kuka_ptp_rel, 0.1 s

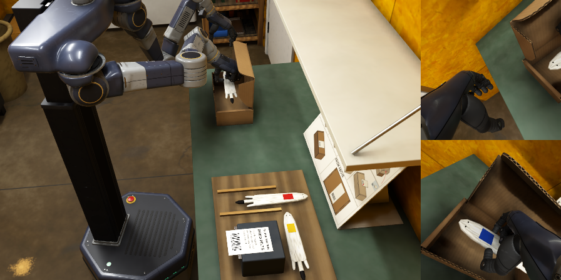R joints -32 82 -99 61 50 -76 92, 420 258 919, 0 0 -100, 98 17 0, 19, tips 17 23 106, 17 69 107, 6 45 63, -10 43 56, -22 42 51. L joints 62 30 -10 107 28 -109 -26, 370 471 972, -8 -2 -100, -98 -17 9, 66, tips 15 -6 125, 21 -87 126, 4 -87 126, -13 -87 121, -28 -90 109. Torso joints 605. Base. Camera 574 -1123 1870, -13 73 -67, 99 13 -5

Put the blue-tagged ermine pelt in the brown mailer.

R: PTP_REL {A1 -0.31, A2 -1.30, A3 -0.32, A4 -1.41, A5 -0.86, A6 1.30, A7 -0.07}
R: GRIP(3.7)
L: GRIP(66.1)
